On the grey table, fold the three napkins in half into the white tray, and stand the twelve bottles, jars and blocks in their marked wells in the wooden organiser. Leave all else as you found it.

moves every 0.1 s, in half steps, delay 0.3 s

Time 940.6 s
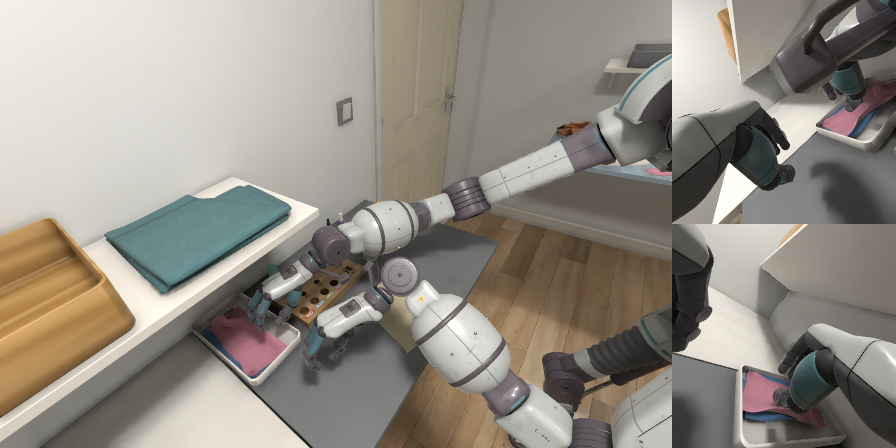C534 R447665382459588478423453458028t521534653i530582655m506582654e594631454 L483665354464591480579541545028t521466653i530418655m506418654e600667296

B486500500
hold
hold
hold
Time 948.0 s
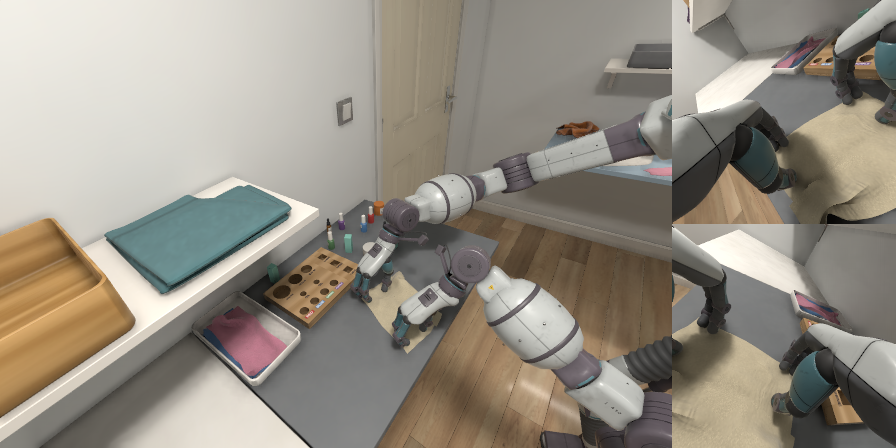C534 R512686423501600493412498452035t522532652i530586654m506589654e637629488 L534687384495600505591502542034t522467652i530415653m506411654e634676312

R494500499t500505499i500495499m500495499 L494502499t500495499i500505499m500505499
R495502496t500505499i500495499m500495499 L494502499t500496500i500504500m500504500
R495502496t500505499i500495499m500496499 L493504497t500496500i500503500m500503500
R493502497m500497500 L493504497t500496500i500503500m500503500
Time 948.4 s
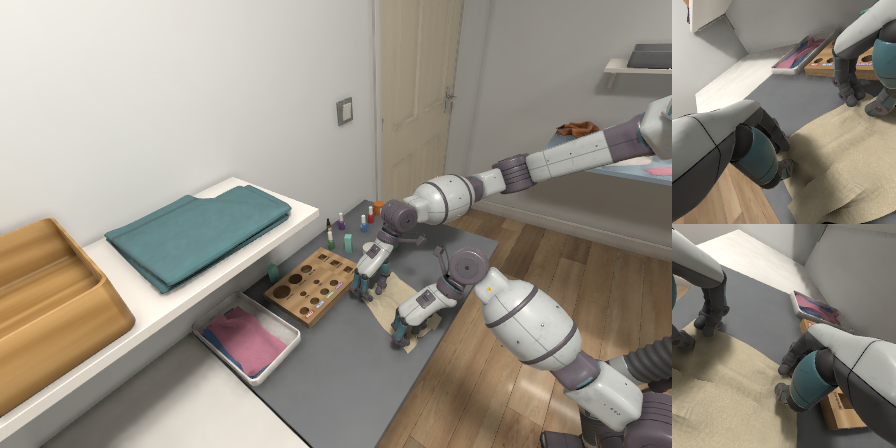C534 R511686422501600493412498452015t522544650i530577653m506583653e635629487 L533687383495600505591503542015t523455650i530424652m506417653e633676312

R493502497t500504500i500497500m500497500 L493504497t500496499i500504499m500503500
R493502497i500498500m500497500 L493504497t500496499m500503500
R493502497t500504500i500497500m500497500 L493502497i500503500m500503501
R493502497t500504499i500497499m500497500
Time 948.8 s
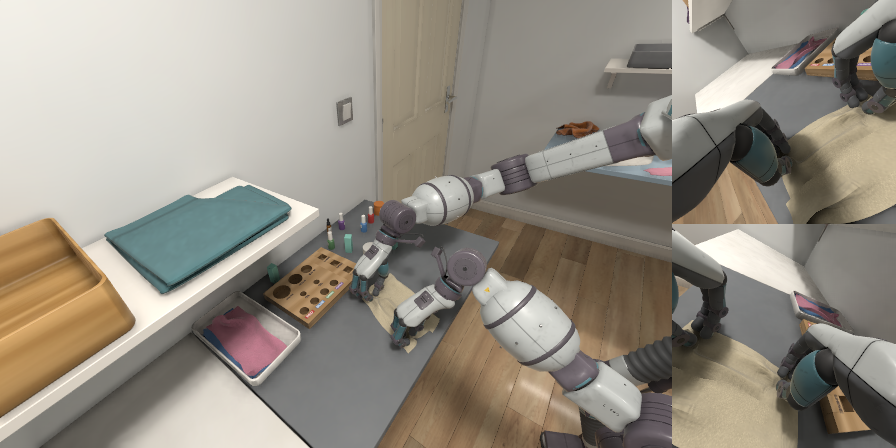C534 R510686421501600493412498452006t523549649i530572652m506578652e634629486 L531687383494600505591503542006t523451650i530428652m506422652e632675312

Rt500504499i500496499m500497500 L496502498t500497500i500502500m500501501
Rt500504499m500498500 Lt500497500i500503500m500501501
Ri500497500m500498500 L500504500t500496500m500501501
R500502500 L500504500t500496499i500504499m500502500
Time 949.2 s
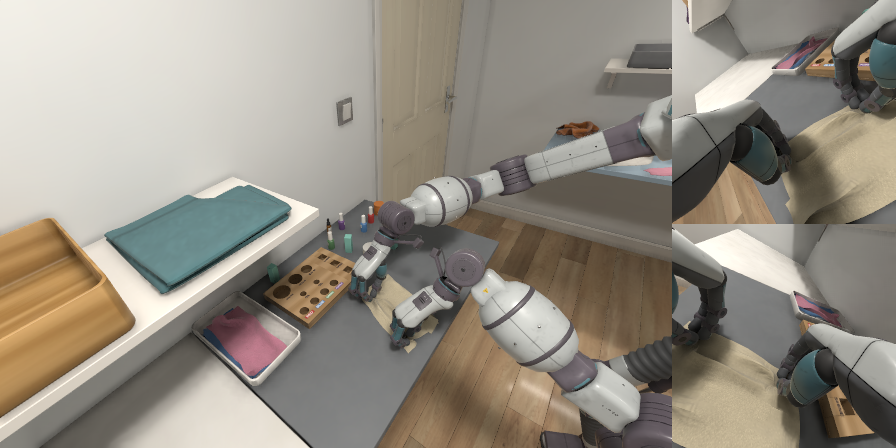C534 R509686421501600493412498452000t523552649i530569651m506573652e633629485 L530687382495600505591503542000t523449649i530430652m506426652e632675311

Rt500503499i500497500m500498500 Lt500495499i500504499m500502500
Rt500504499i500497499m500498500 L500504500i500505499m500503500
Ri500496499
Rm500498500 Lt500495498m500503500
